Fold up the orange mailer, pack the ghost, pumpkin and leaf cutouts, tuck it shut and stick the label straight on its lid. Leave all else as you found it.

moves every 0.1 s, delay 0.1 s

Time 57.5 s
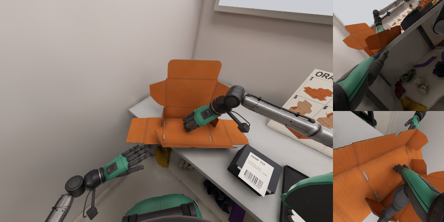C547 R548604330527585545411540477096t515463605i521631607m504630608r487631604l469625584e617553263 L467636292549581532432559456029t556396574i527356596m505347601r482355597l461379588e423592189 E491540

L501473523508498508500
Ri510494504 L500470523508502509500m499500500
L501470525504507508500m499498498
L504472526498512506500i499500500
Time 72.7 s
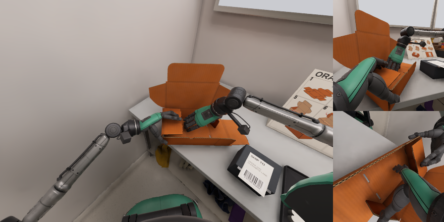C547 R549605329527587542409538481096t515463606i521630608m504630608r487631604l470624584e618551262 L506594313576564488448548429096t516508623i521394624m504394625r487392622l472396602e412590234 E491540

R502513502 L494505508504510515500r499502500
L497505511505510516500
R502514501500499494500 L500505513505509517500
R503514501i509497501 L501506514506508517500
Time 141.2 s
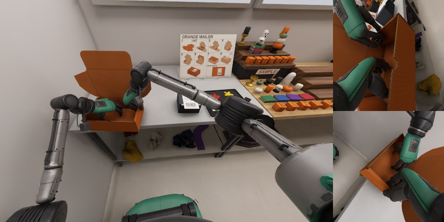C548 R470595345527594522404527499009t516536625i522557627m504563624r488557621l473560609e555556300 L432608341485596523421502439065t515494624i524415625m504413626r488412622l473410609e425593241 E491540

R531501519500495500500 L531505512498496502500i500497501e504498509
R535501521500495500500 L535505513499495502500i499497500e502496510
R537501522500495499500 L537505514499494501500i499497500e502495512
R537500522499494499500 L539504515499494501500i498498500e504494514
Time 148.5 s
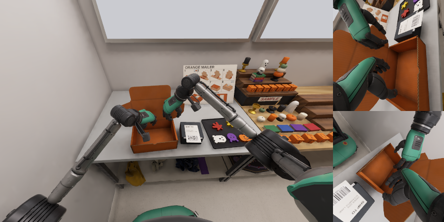C543 R512598347523594525405528484022t515528624i521566626m504565625r488565622l472568609e580573289 L474608338480596519432500427066t515493624i521413626m504413626r488412622l473410609e419591249 E491540

R502499488500501500500 L502500488 B513498503
R501500489 L501500489 B511498502
R501499490 L501499490 B510498502
R502499491 L502499492 B508499502
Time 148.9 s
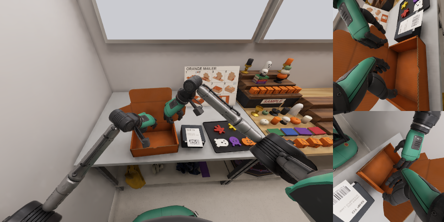C543 R513598342524594525405528485022t515528624i521566626m504565625r488565622l472568609e583574286 L475608333480596519431500428066t515493624i521413626m504413626r488412622l473410609e418592246 E491540

R502499492 L501499493 B507499502
R500500494 L500500495 B505499501
L500500496 B504499500
R500500498
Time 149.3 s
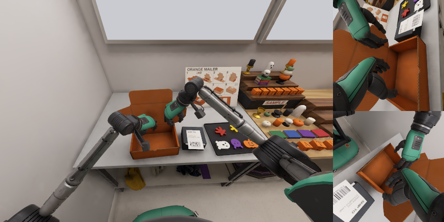C543 R514598340524594525405528485022t515528624i521566626m504565625r488565622l472568609e584575285 L475608331480596519431500428066t515493624i521413626m504413626r488412622l473410609e418592245 E491540

hold
R500499499
L500499499500501500500
R500499500
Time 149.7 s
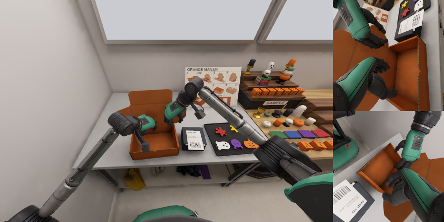C543 R514598340524594525405528485022t515528624i521566626m504565625r488565622l472568609e584575285 L475608330480596519431500428066t515493624i521413626m504413626r488412622l473410609e418592245 E491540

hold
hold
hold
hold
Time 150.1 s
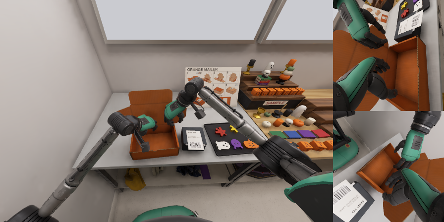C543 R514598340524594525405528485022t515528624i521566626m504565625r488565622l472568609e584575285 L475608330480596519430500428066t515493624i521413626m504413626r488412622l473410609e418592245 E491540

Lt500501500i500499500m500501499
Lt500505501i498494501m500516494r500508499l500502501
Lt500509501i496487500m500531480r500532487l502521501
Lt501512500i495487499m502540459r501543467l506546486
Lt500514498i496489497m502527457r502537453l506547463
Lr502517458l504528453
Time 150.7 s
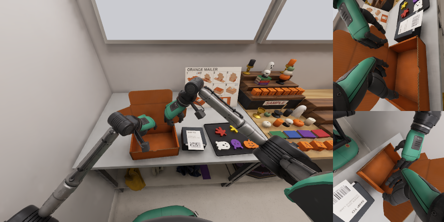C543 R514598340524594525405528485022t515528624i521566626m504565625r488565622l472568609e584575285 L475608330480596519430500428064t515504625i517399625m505451595r489451599l477446604e418592245 E491540

Ll501507468
Lm500500496l500499487
Ll500499497
Ri500501500 Lm500500499l501500498
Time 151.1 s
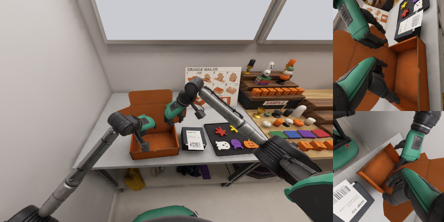C543 R514598340524594525405528485022t515528624i521566626m504565625r488565622l472568609e584575285 L475608330480596519430500428070t515512623i515399625m506456574r490460566l479462563e418592245 E491540

Rt500493502i500509502m500494495r500498498 Ll501500498
Rt500479502i498523502m501482481r501484488l502490496
Rt500467500i495533499m501481465r502473467l506474482
Rt500467497i495530496m501488460r502479455l507471463 Ll500500499
Rm501496470r501491459l506484460
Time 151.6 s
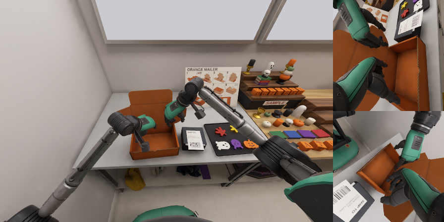C543 R514598340524594525405528485051t515503626i518593627m505546598r489543599l474548598e584575285 L475608330480596519430500428070t515512623i515399625m506456574r490460566l479462562e418592245 E491540

Rm501498487r500501477l502496472
Rm501499494r500500494l500501486 Ll500499499
Rr500500498l500500495
Rr500500498l500501497
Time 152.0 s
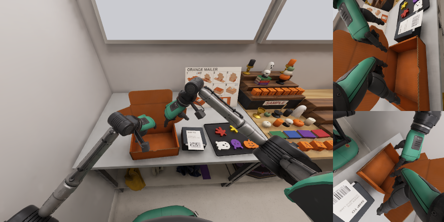C543 R514598340524594525405528485071t515488623i516605624m506544576r490539568l479539562e584575285 L475608330480596519430500428070t515512623i515399625m506456574r490460566l479462560e418592245 E491540

Rm500500499r500500498l500500498
Rr500501499
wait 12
Le510506496
L500499500e523512491
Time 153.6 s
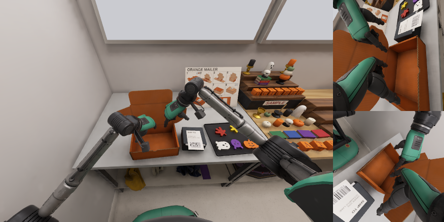C543 R514598340524594525405528485072t515488623i516605624m506544574r490540566l479539560e584575285 L475608330480596519430500428070t515512623i515399625m506456574r490460566l479461560e419593244 E491540

Le531515487
L500499500e534514487
Le534512488
hold
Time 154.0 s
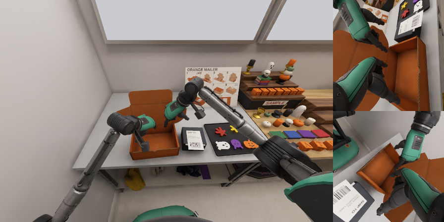C543 R514598340524594525405528485072t515488623i516605624m506544574r490540566l479539560e584575285 L475608330481596519430500429070t515512623i515399625m506456574r490460566l479461560e432599239 E491540

hold
hold
hold
R510503498500508502500t500501501i499494502 L494493502502507498500t500494501i499501500e483496503
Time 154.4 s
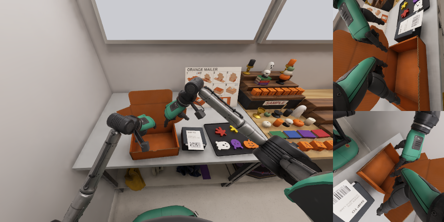C543 R514598340524594525405528485072t515488623i516605624m506544574r490540566l479539560e584575285 L475608330480596519430500428070t515512623i515399625m506456574r490460566l479461560e434599238 E491540

R521507497500515504500t500507502i499487502 L488487504503515496500t500488501i499506500e470492505
R528509496500519504500t500512501i499484501 L483483505504519495500t500484501i500510500
R527508497500519504500t500514501i500489500 L483482505504520494500t500487500
R527508496500519504500i500492499 L482481505504520494500t500487500
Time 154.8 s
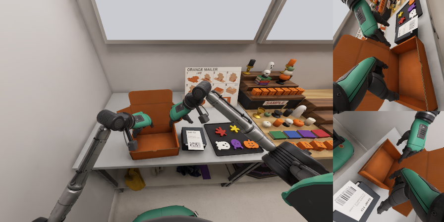C543 R522601338524595520403523505057t514495625i515590626m506544574r490540566l479539560e593576277 L471603332490596527417507444051t515499624i515409627m506456574r490460566l479461560e423596241 E491540

R527508496501519504500 L482481505504519494500t500486500i500505499
R527508497501519504500t500503498 L482482506504519495500t500487500i500511500
R526507497500518504500t500499500i500497501 L482482506504519495500t500496500i500512500
R526507497500519504500t501505500i501493500m500500498r500500499l500500499 L481481506503519495500t500498500i500511500
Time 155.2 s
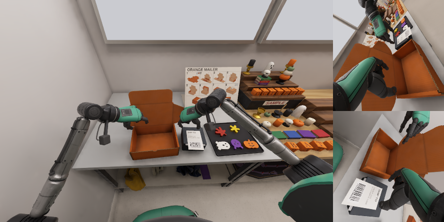C543 R533604337522596515406517531045t515505624i515585625m506544574r490540566l479539560e602576266 L464595335506594533406517470031t515483624i515417626m506456574r490460566l479461560e416592245 E491540

R526507496500519504500t500504500i500501500m499500500r500499500 L481481507503519494500t500499500i500505500
R526507496500519505500t500505500i500498500r500500499 L482481507504519494500i500503500
R527507496500519504500t500501500i500504500m500500501r500500501 L482482507504519495500t500501500i500502500
R527507496500519504500l500500501 L482482507504520495500t500496500i500507499m500500499r500500499l500500499
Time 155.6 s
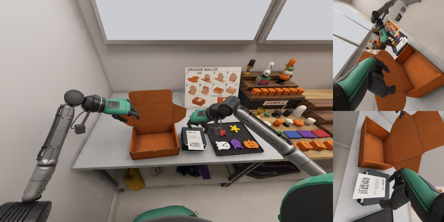C543 R543607335519598509417511555039t515509625i515582625m506544574r490540565l479539559e610573256 L457587337523591535403525497027t515482624i515425626m506456574r490460566l479461560e412586252 E491540

R527507496500519504500 L483483507503520495500t500499500i500501500m500500501r500499500
R527508496501519504500 L484484507503519495500t500498500r500499500
R527508496500519504500 L485485508504519495500m500500501r500500501
R526508496500518504500 L486488509504519495500e497475525
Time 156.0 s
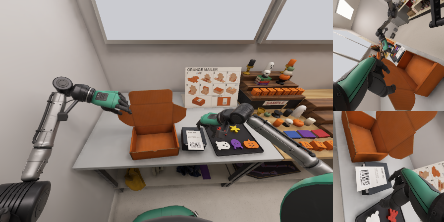C543 R554610333514599505435506575041t515508625i515584625m506544574r490540566l478539560e614571245 L451580340539587531409532526024t515481624i515426626m506456575r490459566l479461559e411578261 E491540

R526507496500519504500 L488491510503519495500e493471524
R526508495500519504500 L490493509503515496500e492472519
R527509495500519503500 L492495507502510497500r500500499e494478513
R527508495500519503500 L496497503501505499500e497487507
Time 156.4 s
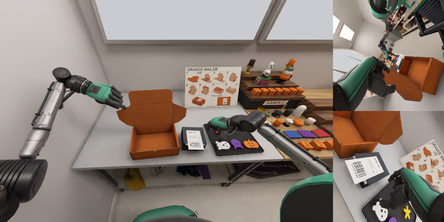C543 R564614331509600501457502590041t515508625i515584625m506544574r490540567l478539560e614573235 L446576343552582525420536548024t515481624i515426626m506456575r490460567l479461559e409567269 E491540

R527509495500519504500 L498500501500502500500
R527509495500519504500 L500500500
R526509496500518503500
R521508496500515502500
